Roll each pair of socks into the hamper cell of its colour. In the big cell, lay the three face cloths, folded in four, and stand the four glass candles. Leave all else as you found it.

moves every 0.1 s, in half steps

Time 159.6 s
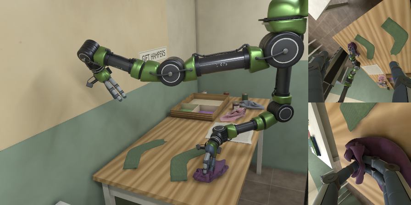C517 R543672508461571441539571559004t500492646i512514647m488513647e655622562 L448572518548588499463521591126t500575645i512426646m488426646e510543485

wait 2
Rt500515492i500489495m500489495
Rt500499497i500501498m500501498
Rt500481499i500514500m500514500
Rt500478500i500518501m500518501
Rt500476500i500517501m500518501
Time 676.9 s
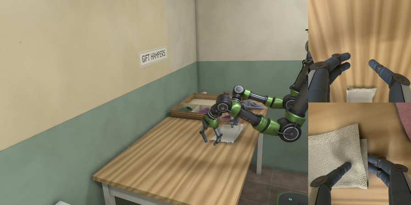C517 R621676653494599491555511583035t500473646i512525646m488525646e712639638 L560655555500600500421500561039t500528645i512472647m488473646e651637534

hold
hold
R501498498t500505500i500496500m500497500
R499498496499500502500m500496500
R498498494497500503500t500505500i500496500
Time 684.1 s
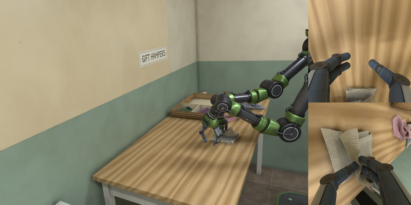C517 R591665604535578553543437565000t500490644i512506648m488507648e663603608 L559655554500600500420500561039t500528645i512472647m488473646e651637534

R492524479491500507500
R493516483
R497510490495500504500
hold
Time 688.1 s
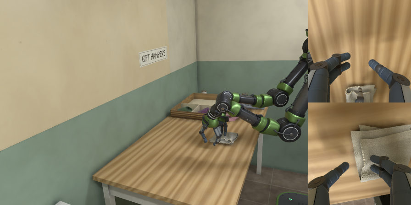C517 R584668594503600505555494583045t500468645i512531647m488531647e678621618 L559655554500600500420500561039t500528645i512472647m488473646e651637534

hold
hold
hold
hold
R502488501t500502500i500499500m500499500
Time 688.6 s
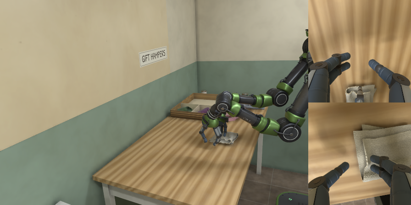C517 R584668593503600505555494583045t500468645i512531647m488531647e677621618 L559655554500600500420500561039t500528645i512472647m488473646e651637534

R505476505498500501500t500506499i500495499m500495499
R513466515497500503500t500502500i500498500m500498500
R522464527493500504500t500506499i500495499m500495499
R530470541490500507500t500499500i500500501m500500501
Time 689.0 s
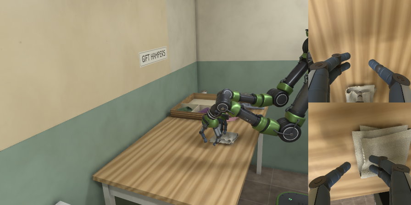C517 R585664595502600503555496583038t500472645i512528646m488528646e678622619 L559655554500600500420500561039t500528645i512472647m488473646e651637534

R537476550488500508500
R538482556486500508500t500497501
R541484557486500510500
R541490557484500511500
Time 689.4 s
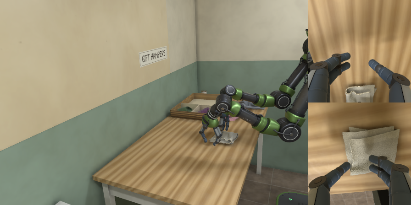C517 R590661603497600496555505583040t500471645i512528647m488528647e685628624 L559655554500600500420500561039t500528645i512472647m488473646e651637534

R541494557484500511500m500500499
R541500557484500509500
R540504560484500509500
R540506560484500509500
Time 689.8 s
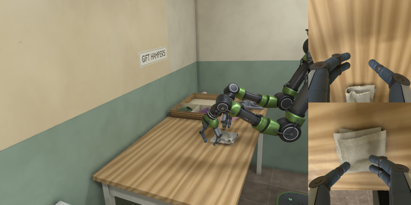C517 R596660611491599487555516582040t500471646i512528647m488528646e694633629 L559655554500600500420500561039t500528645i512472647m488473646e651637534

R539508558486500510500
R534506549488500510500
R528506540490500507500
R517502524
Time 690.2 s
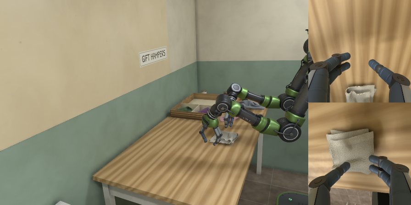C517 R601662619486597480554524581040t500471646i512528647m488528646e701636632 L559655554500600500420500561039t500528645i512472647m488473646e651637534

R510502514
hold
hold
hold
R502504501t500501499i500498499
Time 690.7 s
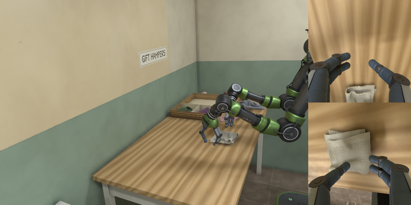C517 R602662621486597478553526581040t500471646i512528647m488528646e702636633 L559655554500600500420500561039t500528645i512472647m488473646e651637534

R503512503498500501500t500501500m500499501
R504524507497500503500t500501500i500499500
R505532511495500504500m500499500
R506538513495500504500
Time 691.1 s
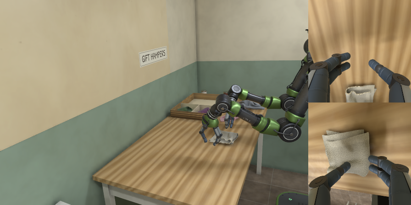C517 R603665622485596477553528580038t500472645i512527647m488527647e703637633 L559655554500600500420500561039t500528645i512472647m488473646e651637534

R506540513495500504500
R505540509
R504540505
R502534501
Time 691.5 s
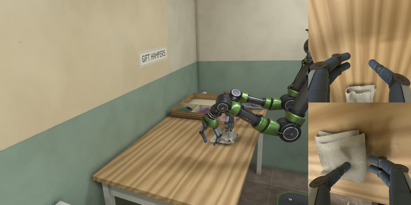C517 R603672623483595475553530580038t500472645i512527647m488527646e705637634 L559655554500600500420500561039t500528645i512472647m488473646e651637534

R502526501
R502516501
hold
hold
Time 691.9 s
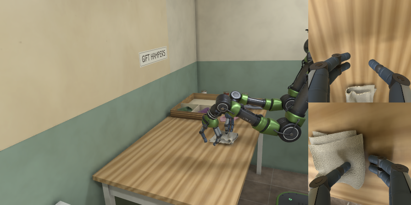C517 R603675623483595475553530580038t500472645i512527647m488527646e706638634 L559655554500600500420500561039t500528645i512472647m488473646e651637534

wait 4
R502500499
hold
hold
R499500498t500505500i500494500m500495500
R499500496498500501500
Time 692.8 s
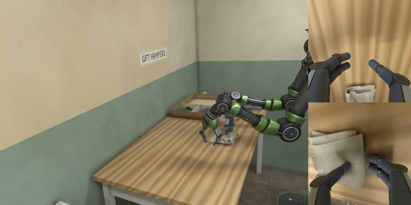C517 R603676623483595475553530579033t500474646i512524647m488525646e706638634 L559655554500600500420500561039t500528645i512472647m488473646e651637534

R498500494495500504500t500505500i500494500m500495500
R498498494493500506500t500505500i500494500m500495500
R499498496490500507500t500505500i500494500m500495500
R499498496488500508500t500505500i500494500m500495500
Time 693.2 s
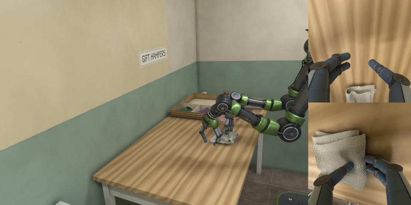C517 R602675622481594471552535578022t500479646i512518647m488519647e706638634 L559655554500600500420500561039t500528645i512472647m488473646e651637534

R499500496486500510500t500505500i500494500m500495500
R499500496482500511500t500505500i500494500m500495500
R499502496479500514500t500506500i500494500m500495500
R501500498477500515500t500506500i500493499m500495500
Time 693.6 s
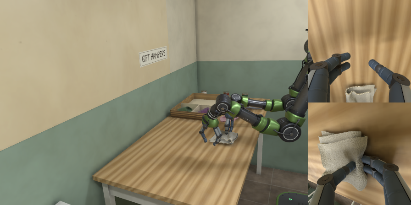C517 R602676621475589462549545574012t500484646i512512648m488514647e708638634 L559655554500600500420500561039t500528645i512472647m488473646e651637534

R501500498482500511500t500506499i500493499m500495500
R502500499490500507500t500507499i500493499m500494500
Rt500502499i500493499m500494499
Ri500492499m500493499
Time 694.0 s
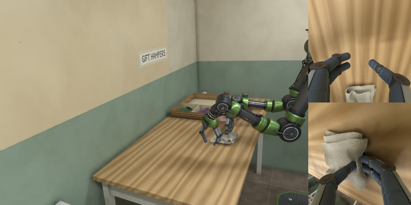C517 R601676621471586457547552571008t500485647i512509648m488511648e709639635 L559655554500600500420500561039t500528645i512472647m488473646e651637534

Ri500497498m500492499
hold
Rt500503499m500492499
Ri500497499m500497499
Rt500509496i500492497m500493496
Rt500515494i500487495m500489494
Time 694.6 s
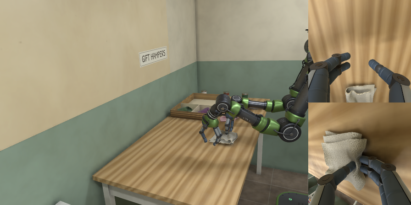C517 R601676621471585457547552571005t500485646i512508647m488507647e709639635 L559655554500600500420500561039t500528645i512472647m488473646e651637534

Rt500519491i500485493m500485492
Rt500518492m500486493
hold
R502498499
R502492499
R501486498
R501478498
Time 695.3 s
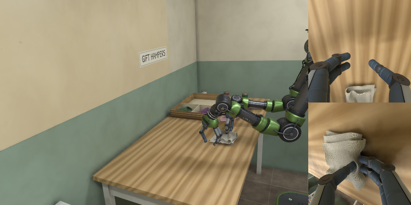C517 R601675621471585457547552571004t500486645i512507647m488506647e709639635 L559655554500600500420500561039t500528645i512472647m488473646e651637534

R499470496
R498466494502500499500
R496462493504500499500
R497462490503500497500
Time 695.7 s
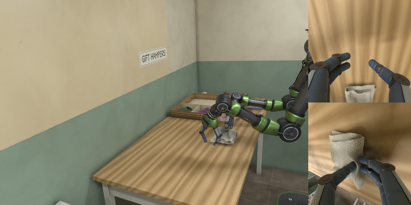C517 R601670620472586458547551572004t500486645i512507647m488506647e709638635 L559655554500600500420500561039t500528645i512472647m488473646e651637534

R497462490505500496500
R497462490
R495462491505500496500
R495462491
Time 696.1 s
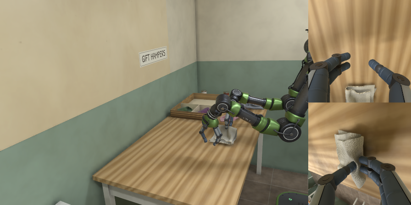C517 R600664619473588460548548573004t500486645i512507647m488506647e707638634 L559655554500600500420500561039t500528645i512472647m488473646e651637534

R495464491505500496500
R498468492
R498474494
R501482496502500499500
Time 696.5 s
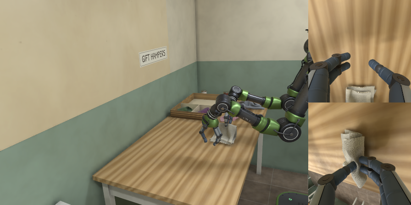C517 R599660617475589462549546574003t500486645i512507647m488506647e705637634 L559655554500600500420500561039t500528645i512472647m488473646e651637534

hold
hold
hold
hold
R500486500502500499500
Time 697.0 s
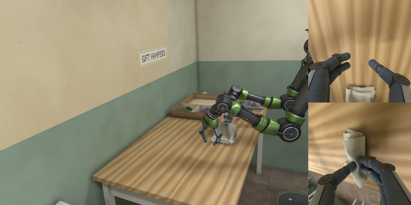C517 R599658617475589462549545574003t500486645i512507647m488506647e704637634 L559655554500600500420500561039t500528645i512472647m488473646e651637534

R498470499505500496500
R495450495509500495500
R492434494510500493500
R491424496512500492500
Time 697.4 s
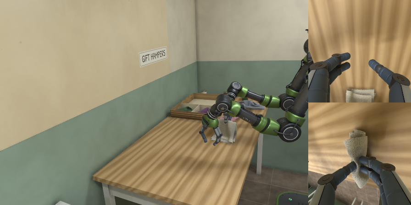C517 R598652617477591466550541576003t500486645i512507647m488507647e701636634 L559655554500600500420500561039t500528645i512472647m488473646e651637534

R489418499512500492500
R486420510512498492500
R484424523512498492500
R479430537510498493500
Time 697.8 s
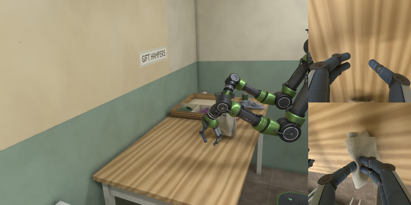C517 R596640618481594472551534579003t500486645i512507647m488507647e692631635 L559655554500600500420500561039t500528645i512472647m488473646e651637534

R478434546510498493500
R477438552509496493500
R478442554509496495500
R477448560509496495500
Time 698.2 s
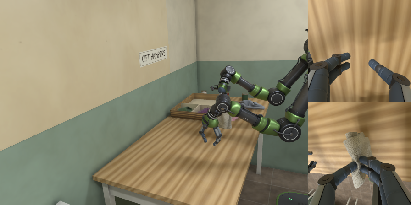C517 R592630625485596476551528581003t500487645i512507647m488507647e683625638 L559655554500600500420500561039t500528645i512472647m488473646e651637534

R479456564507496496500
R478466570505498496500
R479474574506498498500
R480480578504498499500
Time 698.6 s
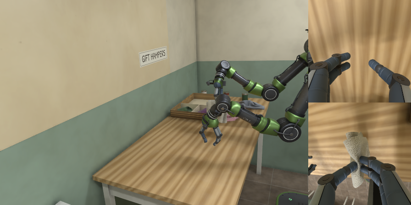C517 R588625636488597480550524583003t500487645i512507647m488507647e676619643 L559655554500600500420500561039t500528645i512472647m488473646e651637534

R483484580504496499500
R483486580
R483488580502498499500
R483488580502498499500
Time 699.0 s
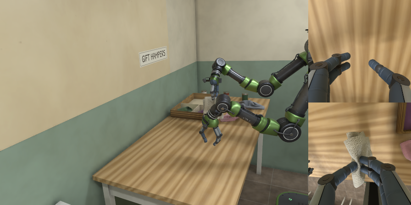C517 R585622649489597481549522584003t500487645i512508647m488507647e672613650 L559655554500600500420500561039t500528645i512472647m488473646e651637534

R484488577504498499500
R485488566
R490492553
R495494533
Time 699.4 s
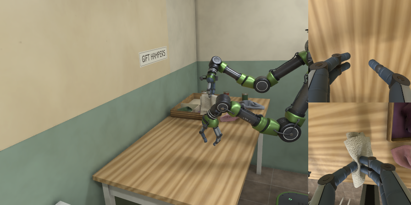C517 R582621660490598482548521585003t500487645i512508647m488507647e669607655 L559655554500600500420500561039t500528645i512472647m488473646e651637534

R499496517
hold
hold
hold
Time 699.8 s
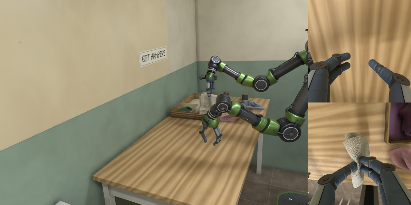C517 R582621662489598482549521585003t500487645i512508647m488507647e669606656 L559655554500600500420500561039t500528645i512472647m488473646e651637534

hold
R502498499500498500500
hold
hold
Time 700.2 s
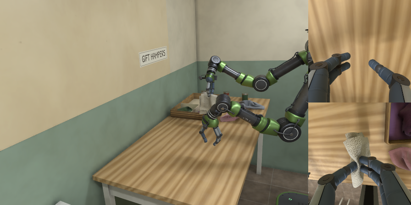C517 R582621662490598482548521585003t500487645i512508647m488507647e669606656 L559655554500600500420500561039t500528645i512472647m488473646e651637534

B501498500
R504498501 B505494500
B511487500
B518479500
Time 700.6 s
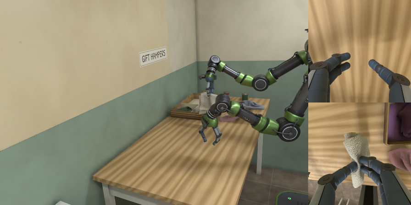C517 R581620665490598483548520585003t500487645i512508647m488507647e668606660 L559655557500600501420500561039t500528645i512472647m488473646e650637537

B523472500
B528466500
B532461500
B536457501
